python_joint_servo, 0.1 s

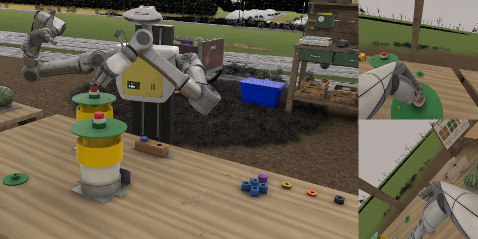R joints 10 73 56 134 -102 91 -58, 430 -374 1132, 75 62 -25, 58 -79 -21, 104, tips 9 -10 133, 25 112 135, 7 113 135, -11 113 131. L joints 71 35 -33 113 59 -85 92, 652 -30 1041, -5 -66 -75, -100 1 6, 0, tips 17 -43 135, 18 -56 136, 7 -47 80, -11 -44 71. Torso joints 529. Base. Camera 1828 487 1348, -93 -16 -33, -18 98 5
right.servo_j([0.174, 1.282, 0.972, 2.341, -1.780, 1.592, -1.020])
right.gripper.move(0.104)
right.move_thumb(0.009, -0.010, 0.133)
right.move_index(0.025, 0.112, 0.135)
right.move_middle(0.007, 0.113, 0.135)
right.move_ring(-0.011, 0.113, 0.131)
left.servo_j([1.231, 0.604, -0.569, 1.971, 1.031, -1.491, 1.602])
left.gripper.move(0.000)
left.move_thumb(0.017, -0.043, 0.135)
left.move_index(0.018, -0.056, 0.136)
left.move_middle(0.007, -0.047, 0.080)
left.move_ring(-0.011, -0.044, 0.071)
torso.move(0.529)
base.move(0.000, 0.000, 0.000)

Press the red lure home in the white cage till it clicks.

right.servo_j([0.175, 1.284, 0.965, 2.339, -1.783, 1.588, -1.020])
left.servo_j([1.208, 0.601, -0.580, 1.976, 1.014, -1.480, 1.598])
left.move_thumb(0.018, -0.049, 0.133)
left.move_index(0.019, -0.049, 0.134)
left.move_middle(0.007, -0.047, 0.077)
left.move_ring(-0.011, -0.044, 0.068)
